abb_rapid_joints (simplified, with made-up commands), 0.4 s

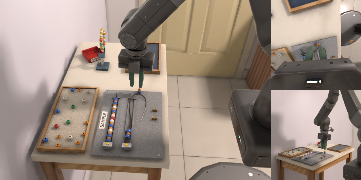R joints 9 43 97 0 39 89, 492 -136 48, 0 0 -100, -99 15 0, 20. Torso joints 484. Base. Camera 443 575 637, 6 -75 -66, -100 -7 0
MoveAbsJ [9.3,43.4,97.4,0.1,39.2,89.1], v10, fine, tool0;
g_MoveTo 19.7;
Set_torso [484.5];
Set_base [0.0,0.0,0.0];

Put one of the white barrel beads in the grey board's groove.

MoveAbsJ [6.5,49.4,82.0,0.0,48.6,91.9], v300, fine, tool0;
